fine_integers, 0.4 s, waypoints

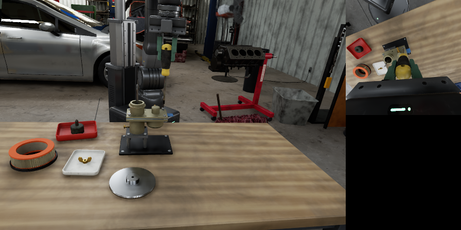R 358 -247 314, 0 0 -100, 84 55 0, 32. Base. Camera 863 -846 439, -56 73 -39, 77 63 7
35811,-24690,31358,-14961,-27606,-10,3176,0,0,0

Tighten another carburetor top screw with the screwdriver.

35743,-24733,30574,-12281,-28886,-17,36,9,11,0
